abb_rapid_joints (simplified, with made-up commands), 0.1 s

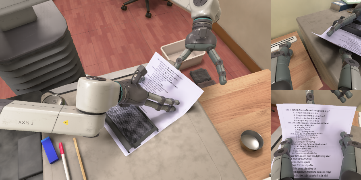R joints 80 1 -96 58 -58 37 -158, 549 283 47, -6 79 -61, 99 12 5, 126, tips 0 -75 146, 12 74 147, -12 74 146. L joints 1 49 11 93 -81 54 -159, 592 403 76, 63 -56 -53, -70 -71 -9, 126, tips 0 75 145, 12 -74 147, -12 -74 147. Torso joints 185. Camera 875 51 571, -55 27 -79, 51 86 -7
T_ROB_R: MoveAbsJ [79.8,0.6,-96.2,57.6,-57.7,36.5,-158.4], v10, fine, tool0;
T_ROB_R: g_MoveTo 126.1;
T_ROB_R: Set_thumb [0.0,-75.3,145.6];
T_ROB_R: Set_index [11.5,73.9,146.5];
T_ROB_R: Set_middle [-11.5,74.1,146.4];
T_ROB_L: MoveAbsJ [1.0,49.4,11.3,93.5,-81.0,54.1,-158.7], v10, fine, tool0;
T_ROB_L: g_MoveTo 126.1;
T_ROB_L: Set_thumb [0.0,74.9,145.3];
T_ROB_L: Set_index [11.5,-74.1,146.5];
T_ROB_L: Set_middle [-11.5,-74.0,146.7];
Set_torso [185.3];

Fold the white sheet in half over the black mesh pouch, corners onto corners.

T_ROB_R: MoveAbsJ [79.5,0.5,-96.3,57.4,-57.8,36.5,-158.6], v40, fine, tool0;
T_ROB_R: g_MoveTo 117.2;
T_ROB_R: Set_thumb [0.0,-73.1,145.7];
T_ROB_R: Set_index [11.5,74.5,146.7];
T_ROB_R: Set_middle [-11.5,69.2,148.4];
T_ROB_L: MoveAbsJ [1.0,49.5,11.3,93.5,-81.0,54.1,-158.6], v10, fine, tool0;
T_ROB_L: Set_thumb [0.0,75.5,145.6];
T_ROB_L: Set_middle [-11.5,-73.3,147.2];
